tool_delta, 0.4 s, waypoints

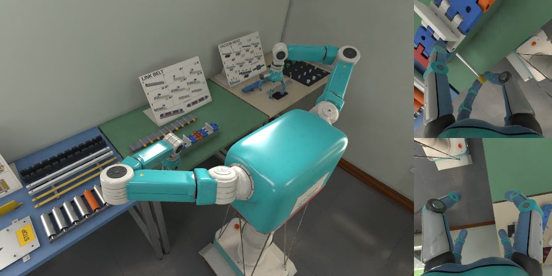R 360 702 1090, 2 100 1, 28 -1 96, 96, tips 0 -55 123, 55 0 123, 0 54 123, -55 0 123. L -152 890 698, -15 98 16, 75 0 66, 7, tips 0 10 123, 80 0 120, 0 -11 123, -80 0 120. Base. Camera 951, 2 70 72, 100 -2 0

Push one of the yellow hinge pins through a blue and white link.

R500500500500500500501t500500500i500500500m500500500 L512500503500500499493t500488492i500500500m500518488r500500500
